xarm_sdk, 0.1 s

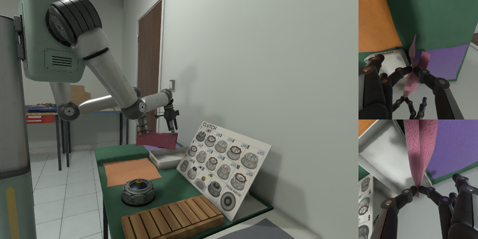R 645 -55 159, 21 -12 -97, 64 77 4, 0, tips 0 -10 144, 23 78 145, 0 8 145, -23 77 145. L 509 72 158, 22 -14 -97, 50 86 -1, 1, tips 0 -1 143, 23 -78 145, 0 -20 145, -23 -77 145. Base. Camera -93 -880 458, 68 71 -19, 73 -68 7
right.set_servo_cartesian([645.1, -55.2, 159.3, 177.8, 13.8, 139.7])
right.set_gripper_position(0)
right.move_thumb(0.0, -10.1, 144.2)
right.move_index(23.0, 77.9, 144.7)
right.move_middle(0.0, 7.6, 145.4)
right.move_ring(-23.0, 77.4, 145.1)
left.set_servo_cartesian([509.5, 71.8, 158.4, -179.6, 15.0, 149.9])
left.set_gripper_position(7)
left.move_thumb(0.0, -1.1, 143.0)
left.move_index(23.0, -77.6, 144.9)
left.move_middle(0.0, -19.9, 145.5)
left.move_ring(-23.0, -77.4, 145.1)
base.move(0.0, 0.0, 0.0)

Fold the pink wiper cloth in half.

right.set_servo_cartesian([625.5, -44.4, 160.3, 177.3, 12.8, 134.1])
right.move_thumb(0.0, -4.7, 142.0)
right.move_index(23.0, 78.1, 145.2)
right.move_middle(0.0, -1.3, 141.5)
left.set_servo_cartesian([501.9, 94.7, 159.6, -180.9, 13.7, 145.1])
left.set_gripper_position(0)
left.move_thumb(0.0, -5.7, 140.3)
left.move_index(23.0, -78.0, 144.8)
left.move_middle(0.0, -12.1, 143.2)
left.move_ring(-23.0, -78.1, 145.1)
